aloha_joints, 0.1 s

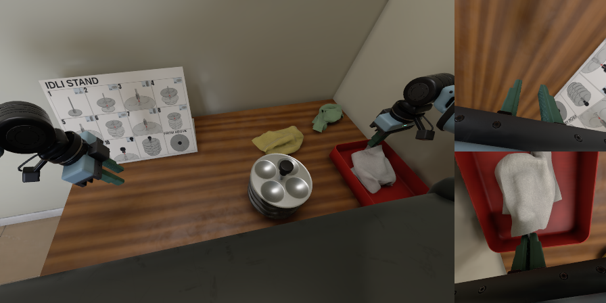R joints 87 79 -77 84 86 -78 0, 439 -582 91, 1 -1 -100, -8 100 -1, 2. L joints 107 59 -94 117 91 -70 -24, 441 226 144, 5 -26 -97, 99 16 1, 29. Torso joints 455. Base. Camera 157 -15 561, 58 -12 -80, -20 -98 0
[1.870, 1.031, -1.646, 2.037, 1.585, -1.226, -0.422, 0.26, 1.516, 1.378, -1.352, 1.457, 1.504, -1.366, -0.002, 0.02, 0.455, 0.000, 0.000, 0.000]

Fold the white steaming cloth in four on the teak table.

[1.870, 1.031, -1.647, 2.037, 1.585, -1.225, -0.422, 0.26, 1.557, 1.395, -1.316, 1.508, 1.498, -1.450, 0.043, 0.05, 0.455, 0.000, 0.000, 0.000]
